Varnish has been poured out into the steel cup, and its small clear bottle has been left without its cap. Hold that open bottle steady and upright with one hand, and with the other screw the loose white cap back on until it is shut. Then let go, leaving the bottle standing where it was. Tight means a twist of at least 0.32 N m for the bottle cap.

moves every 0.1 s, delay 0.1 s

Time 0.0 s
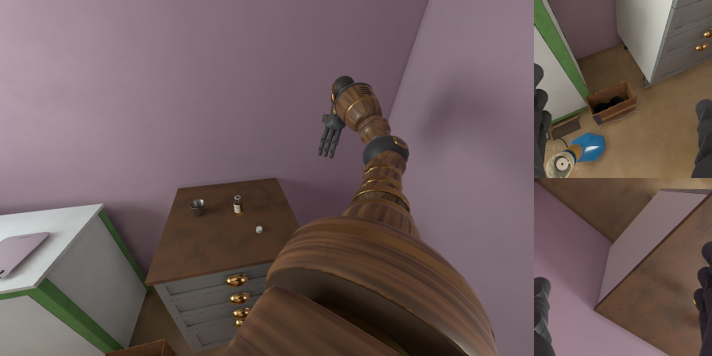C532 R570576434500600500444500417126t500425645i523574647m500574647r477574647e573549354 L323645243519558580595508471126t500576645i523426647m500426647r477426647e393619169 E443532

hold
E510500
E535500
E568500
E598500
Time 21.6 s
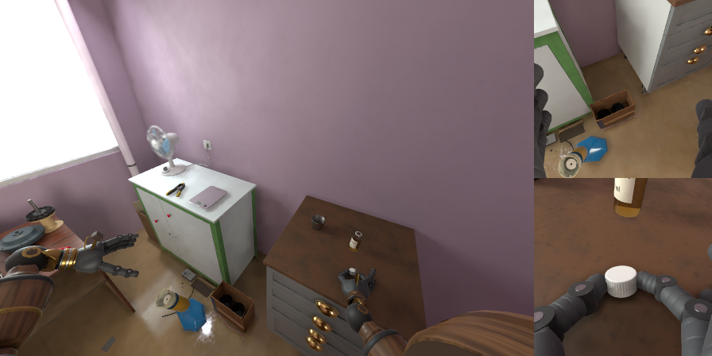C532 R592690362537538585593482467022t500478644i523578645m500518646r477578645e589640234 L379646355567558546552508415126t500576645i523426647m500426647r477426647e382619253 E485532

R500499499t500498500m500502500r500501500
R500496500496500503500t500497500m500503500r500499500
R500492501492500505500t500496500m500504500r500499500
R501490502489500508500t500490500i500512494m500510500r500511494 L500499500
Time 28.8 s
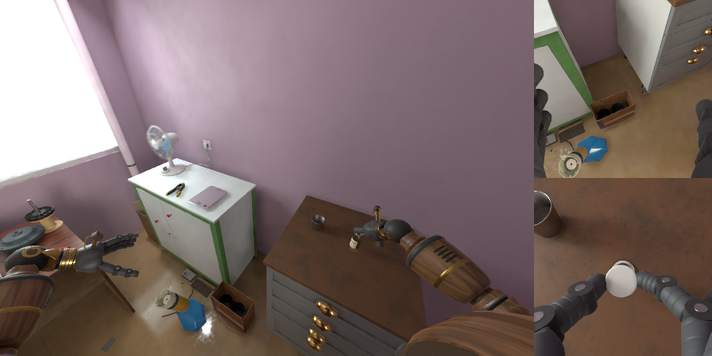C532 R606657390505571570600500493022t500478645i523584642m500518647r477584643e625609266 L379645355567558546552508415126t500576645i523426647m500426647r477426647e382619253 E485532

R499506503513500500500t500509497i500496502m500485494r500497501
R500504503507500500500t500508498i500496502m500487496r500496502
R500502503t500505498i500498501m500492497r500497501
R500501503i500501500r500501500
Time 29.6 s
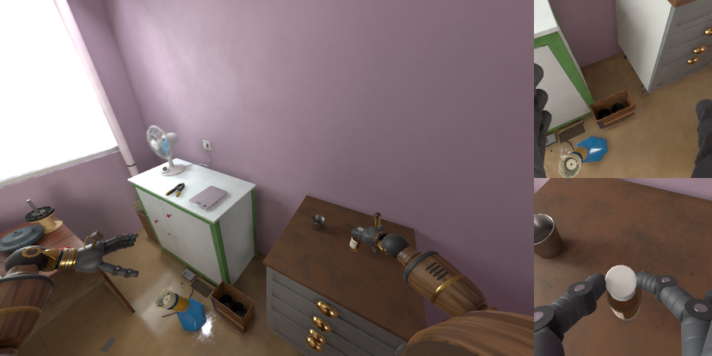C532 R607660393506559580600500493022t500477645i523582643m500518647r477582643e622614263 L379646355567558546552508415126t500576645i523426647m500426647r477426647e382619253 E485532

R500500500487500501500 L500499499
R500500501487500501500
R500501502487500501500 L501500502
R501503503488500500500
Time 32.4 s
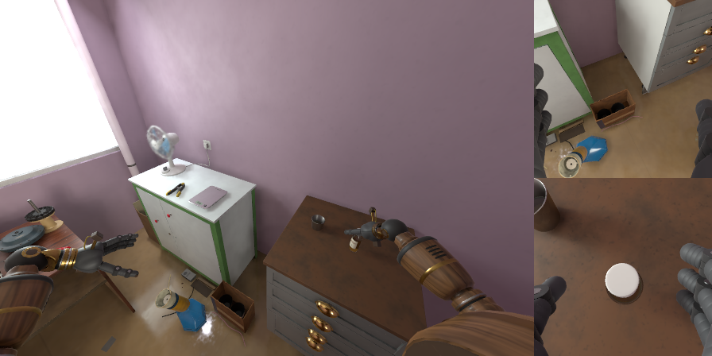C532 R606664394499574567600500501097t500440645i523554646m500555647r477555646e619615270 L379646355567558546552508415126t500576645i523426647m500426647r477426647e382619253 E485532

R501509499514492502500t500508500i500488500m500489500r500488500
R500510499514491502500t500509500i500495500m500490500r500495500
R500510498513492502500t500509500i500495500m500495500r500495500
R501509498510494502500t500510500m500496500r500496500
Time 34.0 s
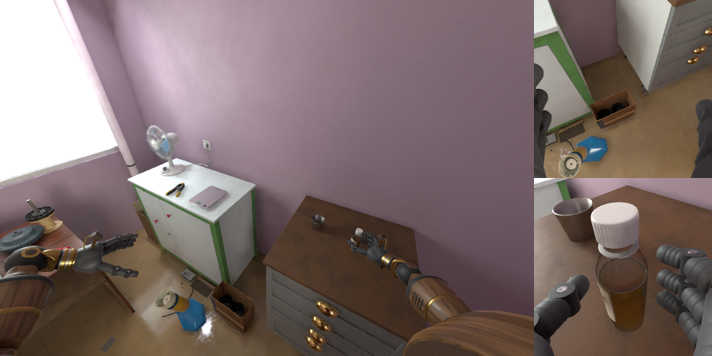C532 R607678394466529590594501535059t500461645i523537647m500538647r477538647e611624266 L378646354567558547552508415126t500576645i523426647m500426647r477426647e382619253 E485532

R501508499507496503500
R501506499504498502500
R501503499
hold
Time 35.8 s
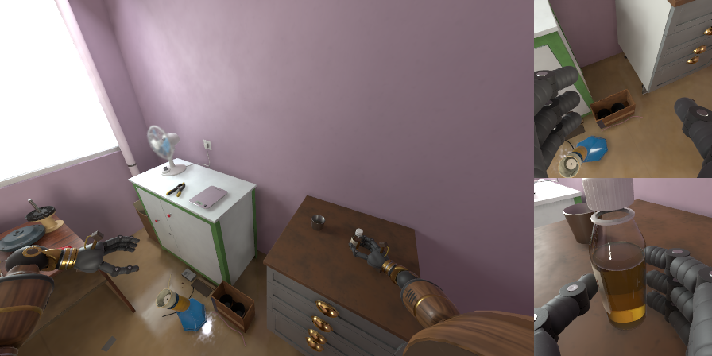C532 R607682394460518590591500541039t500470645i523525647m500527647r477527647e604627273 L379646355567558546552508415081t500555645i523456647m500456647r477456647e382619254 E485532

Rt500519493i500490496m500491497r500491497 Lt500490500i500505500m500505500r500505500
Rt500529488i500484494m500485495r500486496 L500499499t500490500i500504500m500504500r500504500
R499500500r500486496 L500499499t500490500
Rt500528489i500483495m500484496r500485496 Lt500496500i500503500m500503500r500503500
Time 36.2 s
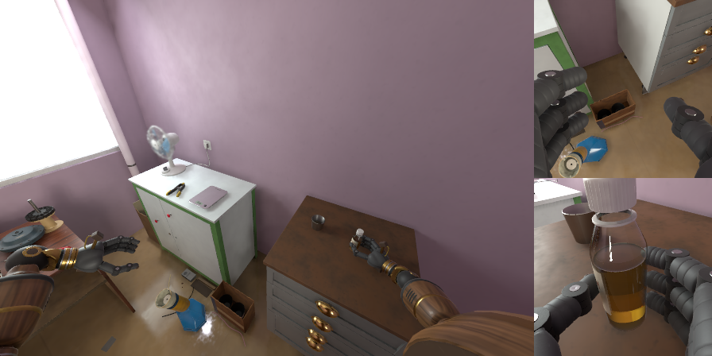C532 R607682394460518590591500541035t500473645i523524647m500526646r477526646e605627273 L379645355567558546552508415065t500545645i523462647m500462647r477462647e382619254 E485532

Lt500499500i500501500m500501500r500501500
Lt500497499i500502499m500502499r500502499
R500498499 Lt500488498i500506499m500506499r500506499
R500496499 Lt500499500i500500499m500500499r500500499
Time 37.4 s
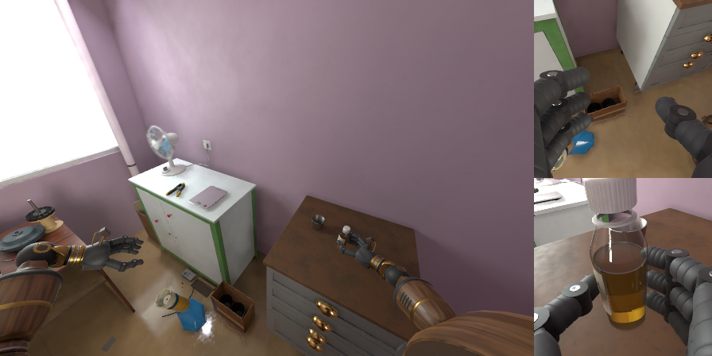C532 R587675392451518585586500550035t500473644i523524647m500526647r477526646e606628266 L381648358565561545560495420057t500538645i523463646m500463646r477463646e384619256 E485532

R445495495501492501500 L516508518480485494500
R445496495501491500500 L518507519479483495500
R445496495500491500500 L519506520479482496500
R445496495500492500500 L519505520479481496500
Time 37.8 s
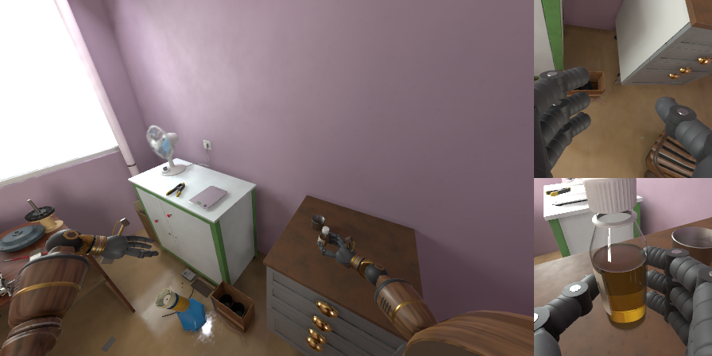C532 R562674391440517579580500560035t500473644i523524647m500526647r477526646e599634264 L388651366560569539575468442057t500538645i523463646m500463646r477463646e391618265 E485532

R446498495500492500500 L520503519479480496500
R446498495500491500500 L521501518480480497500
R445498495500491500500 L522500518480480498500
R445500495500492500500 L522499517480479499500
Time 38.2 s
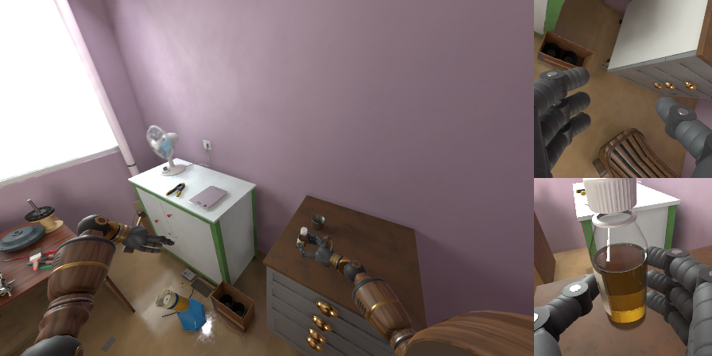C532 R538673389431517571572500570035t500473644i523524647m500526647r477526646e587640265 L397653374553578533585451479057t500538645i523463646m500463646r477463646e399616275 E485532

R445501495500492500500 L523498516481478500500
R446501494500491500500 L524497514482478501500
R446501494500491500500 L524496513483478502500
R444502495499492500500 L523497512484477502500
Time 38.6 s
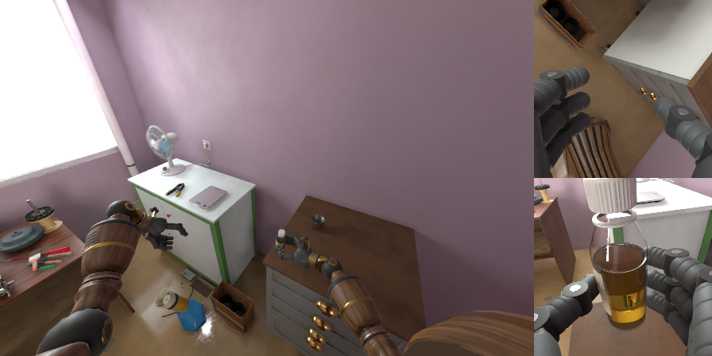C532 R513674387423517562562500578035t500473644i523524647m500526647r477526646e572644268 L407653381543587525585452522057t500538645i523463646m500463646r477463646e408611284 E485532

R444504496499492500500 L523498511484476503500
R445504496500491500500 L524498509485476504500
R446504495500492500500 L526497507486476506500
R446505495500492499500 L527498504486476506500
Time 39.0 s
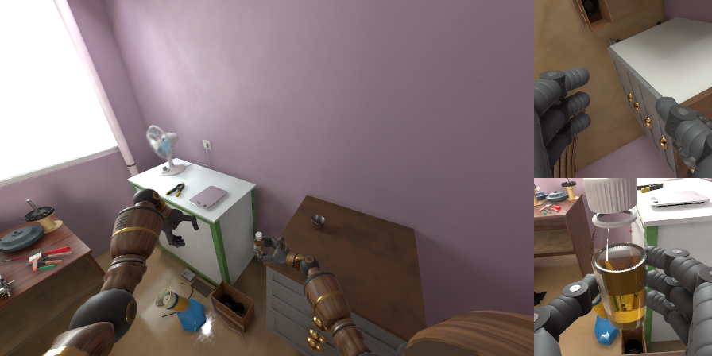C532 R489676385416517551552500585035t500473644i523524647m500526647r477526646e556644273 L418652385530594517572466561057t500538645i523463646m500463646r477463646e419606291 E485532

R446506494500492499500 L527498502488475507500
R447506495500492500500 L526500501489475508500
R447506495500492500500 L525502500490476508500
R448506496500492500500 L524502498491477509500
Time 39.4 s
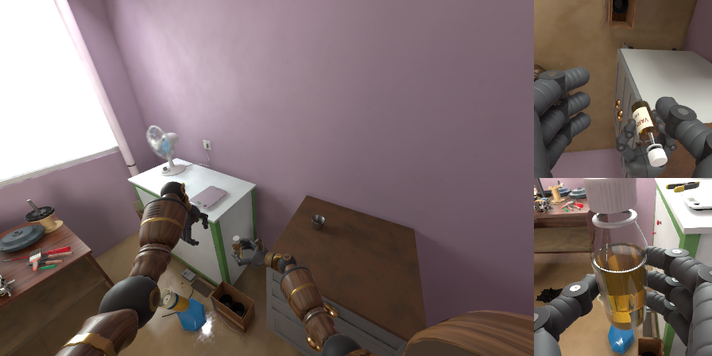C532 R464679384410517541542500591035t500473644i523524647m500526647r477526646e540640281 L429652386515599508546486588057t500538645i523463646m500463646r477463646e430602296 E485532

R455506496500493499500 L521503496493480508500
R463504497500495499500 L517502497495484507500
R474503497500496500500 L511501497497489505500
R483501498500497500500 L508500497498494503500
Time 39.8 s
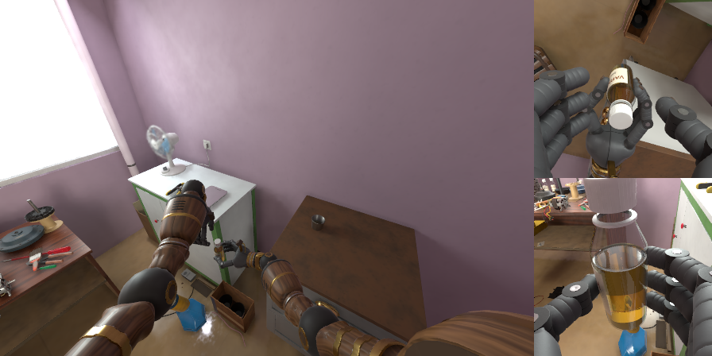C532 R445682382407517532533500594035t500473644i523524647m500526647r477526646e529631292 L437654384502600501521498598057t500538645i523463646m500463646r477463646e439599298 E485532

R493501499 L504501498499497501500
R497499500
L500499499500500500500
L500499499
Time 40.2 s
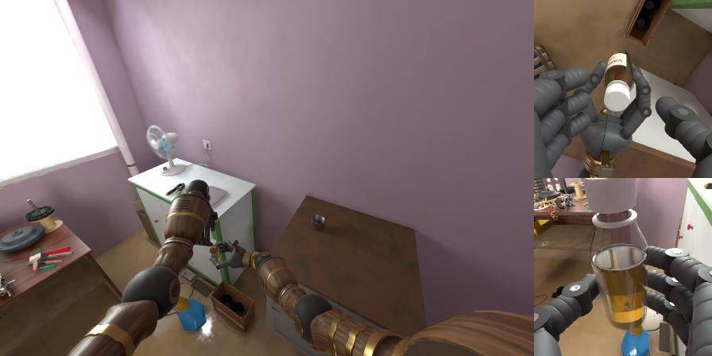C532 R442682382406517531531500595035t500473644i523524647m500526647r477526646e526627297 L438654384500600500517500599057t500538645i523463646m500463646r477463646e441598298 E485532

hold
hold
hold
R501499499 L500499499
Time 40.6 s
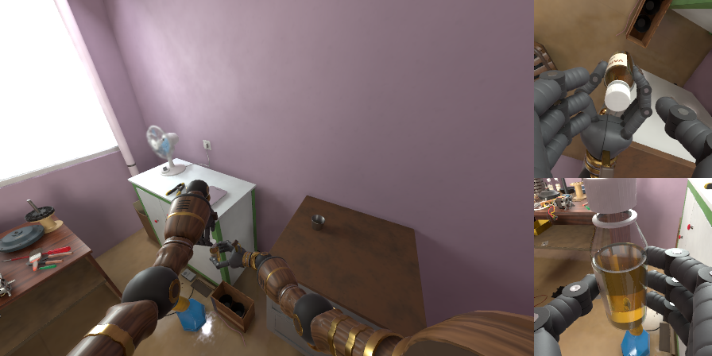C532 R442682382406517531531500595035t500473644i523524647m500526647r477526646e526627297 L438654384500600500517500599057t500538645i523463646m500463646r477463646e441598298 E485532

hold
hold
hold
L502505498t500495500i500505500m500505500r500505500
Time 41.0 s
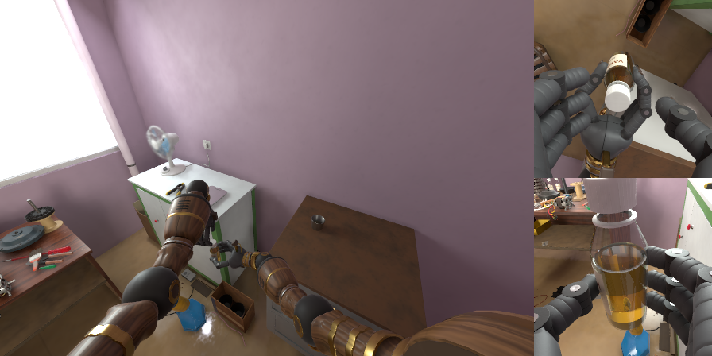C532 R443682382406517531531500595035t500473644i523524647m500526647r477526646e526627297 L438654384500600500517500599057t500538645i523463646m500463646r477463646e441598298 E485532

L504512497
L504515498
L502514499t500495500i500505500m500505500r500505500
Rm500483495 L501510499t500495500i500505500m500505500r500505500
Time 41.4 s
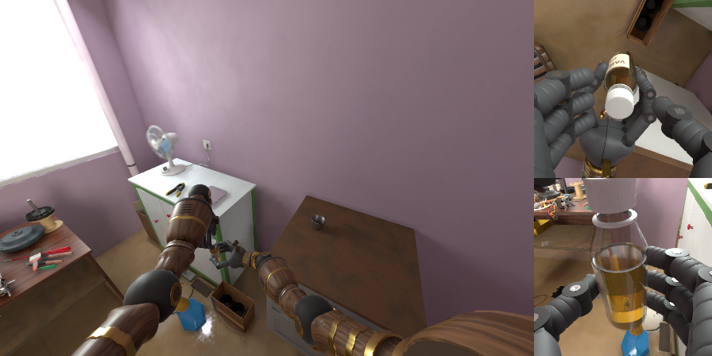C532 R443682382406517531531500595035t500473644i523524647m500526647r477526646e526627297 L439659383500600500517500599049t500534645i523468646m500468646r477468646e441599297 E485532

L500507499t500495500
L500503499t500495500i500504500m500504500r500504500
R500498499 Lt500495500i500504500m500504500r500504500
Lt500495500i500504500m500504500r500504500
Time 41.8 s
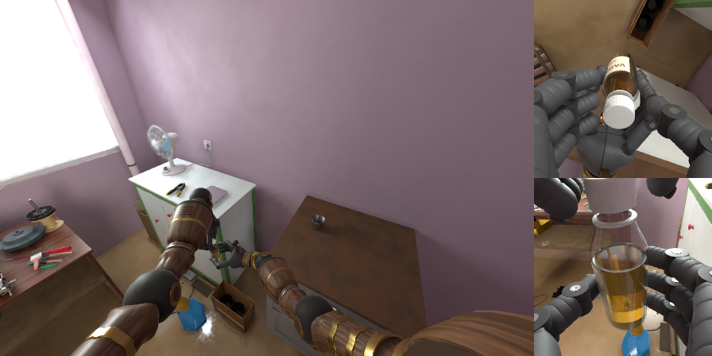C532 R443682382406517531531500595035t500473644i523524647m500526646r477526646e526627297 L439662383500600500517500599039t500529645i523472646m500472646r477472646e441599297 E485532

Lt500495500i500504500m500504500r500504500
Lt500495500i500504500m500504500r500504500
Lt500495500i500504500m500504500r500504500
Lt500495500i500504500m500504500r500504500
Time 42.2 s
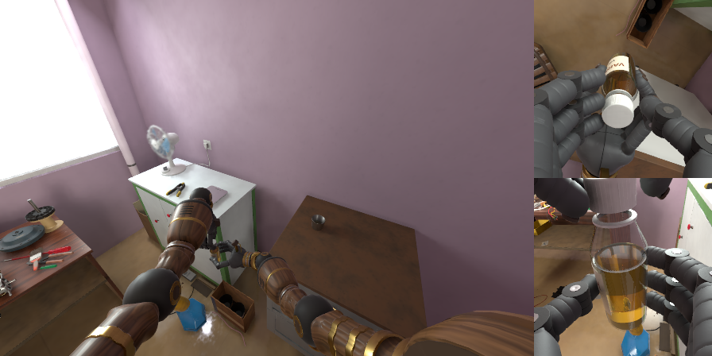C532 R443682382406517531531500595035t500473644i523524647m500526646r477526646e526627297 L440662383500600500517500599029t500524645i523477646m500477646r477477646e441599297 E485532

Lt500495500i500504500m500504500r500504500
Lt500495500i500504500m500499500r500504500
Lt500495500i500504500r500504500
Lt500495500i500504500r500504500
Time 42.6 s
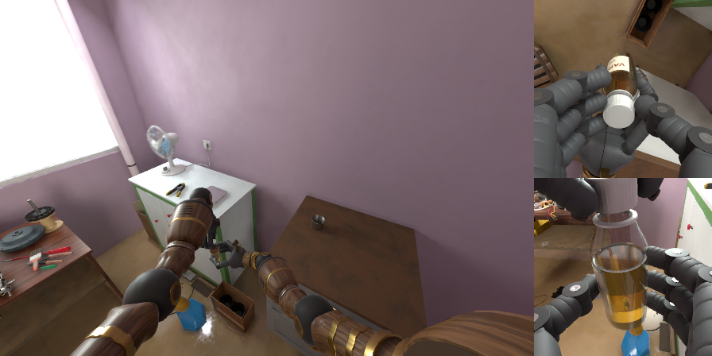C532 R443682382406517531531500595035t500473644i523524647m500526646r477526646e526627297 L440662383500600500517500599023t500519645i523481646m500478647r477481646e441599298 E485532

R500499499 Lt500495500i500504500r500499500
Lt500501500i500504500r500499500
Li500504500
L500499499500502500500i500504500
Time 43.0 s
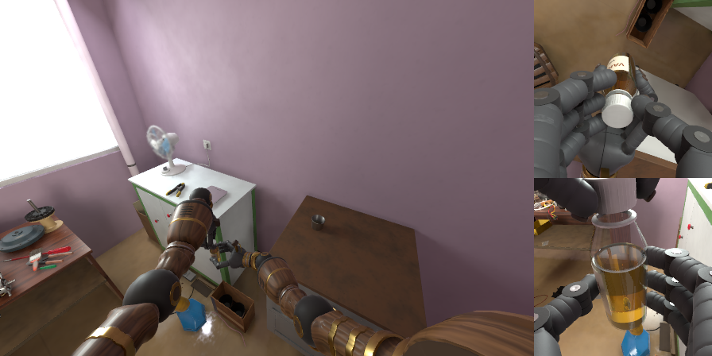C532 R443682382406517531531500595035t500473644i523524647m500526646r477526646e526627297 L439662383500600500517500599022t500517645i523486646m500477647r477481647e441599297 E485532

L501499500500511500500i500504500
L501500501500523500500i500504500
L503499502500536500500i500504500
L504499502500545500500i500504500
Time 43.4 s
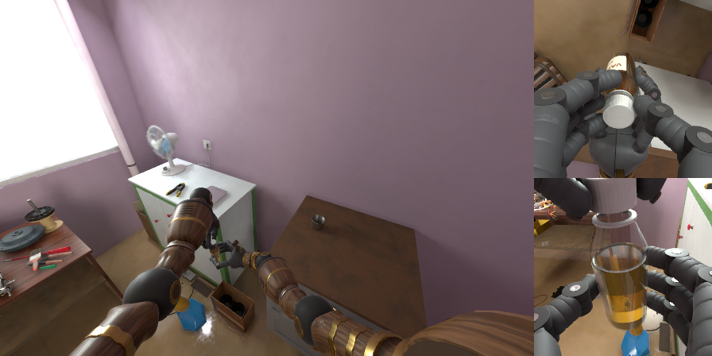C532 R442682382406517531531500595035t500473644i523524647m500526646r477526646e526627297 L440662383500600500541500591024t500518645i523490646m500477647r477481647e441598298 E485532

L504500501500548500500i500504500
L504500501501549500500t500495498i500501499m500502499r500502499
L504499500501549500500t500485494i500506497m500508498r500508498
L504500499500549500500t500476488i500510494m500513496r500513495
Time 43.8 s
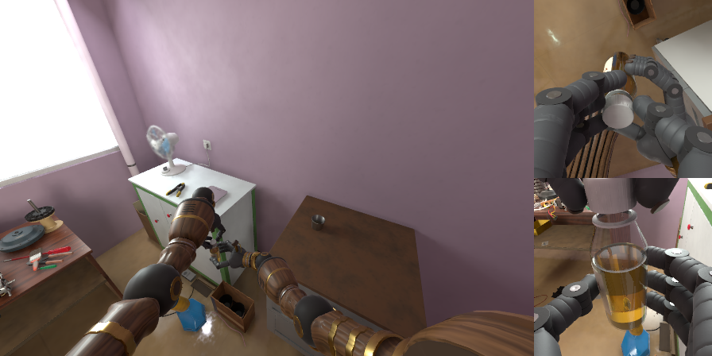C532 R442682382406517531531500595035t500473644i523524647m500526646r477526646e526627297 L442662384500600500591500541022t500517644i523494646m500477646r477481646e442596299 E485532

L504499499500550500500t500475487i500512495m500515496r500514495
L504499498500550500500m500516495r500515495
L503499497500549500500t500479489i500504499
L503499497500549500500m500517494r500516494
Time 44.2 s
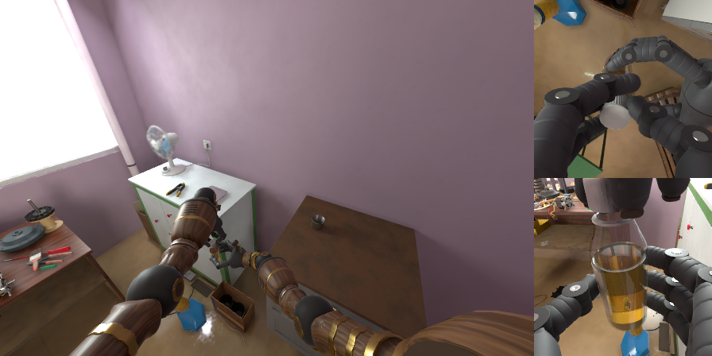C532 R443682382406517531531500595035t500473644i523524647m500526646r477526646e526627297 L443662384500600500595500468017t500512643i523505641m500477646r477482646e443597298 E485532

L503499496500550500500
L502499496500550499500
L501499496500549499500
L501499495500549500500
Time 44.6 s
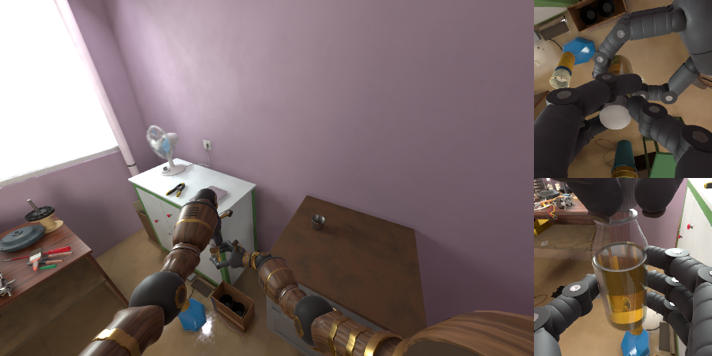C532 R443682382407517531531500595035t500473644i523525647m500526646r477526646e526627297 L444662382500600500547500412016t500512643i523505641m500478646r477482646e444600297 E485532

L500499495500550500500
L499499495500550500500
L499498495499549500500
L497498496499549500500
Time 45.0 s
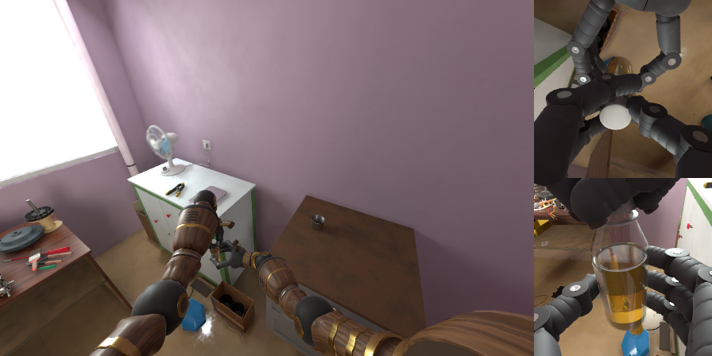C532 R443682382406517531531500595035t500473644i523524647m500526646r477526646e526628297 L443663380499600501474500403016t500512643i523505641m500478646r477482646e445604294 E485532

L496499498500549500500
L496500498500550499500
L496499498499550500500
L497499499499549500500
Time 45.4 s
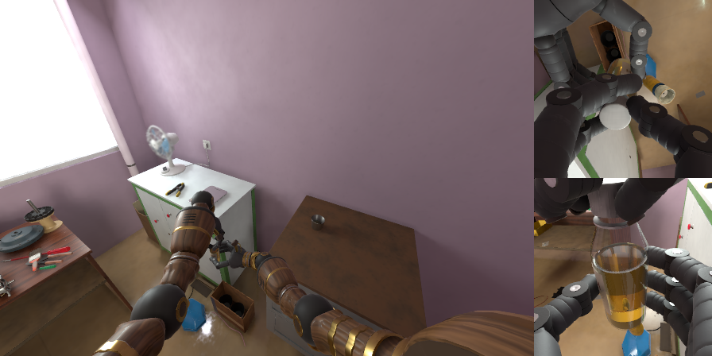C532 R442682382406517531531500595035t500473644i523524647m500526646r477526646e526627297 L442663379500600500411500455016t500512643i523505641m500478646r477482646e444606293 E485532

L497498500500549500500
L497499500500549500500
L498499501500545500500
L498499501500539500500
